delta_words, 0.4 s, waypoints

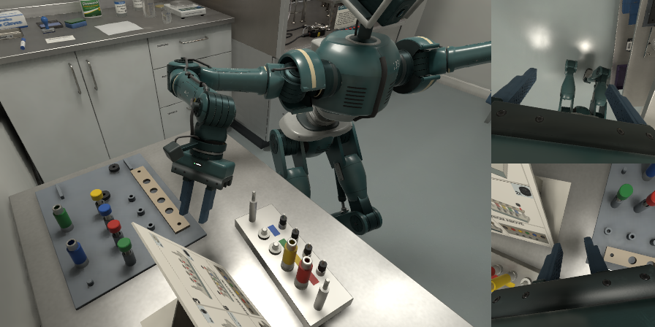R -91 463 406, -20 89 -42, -90 0 44, 35. L 642 316 662, 0 100 0, -94 0 -35, 110. Base. Camera 606, 2 63 77, 100 -3 0

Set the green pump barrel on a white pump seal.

R left 144 down 11 away 31 cw 9 L right 0 B500500500
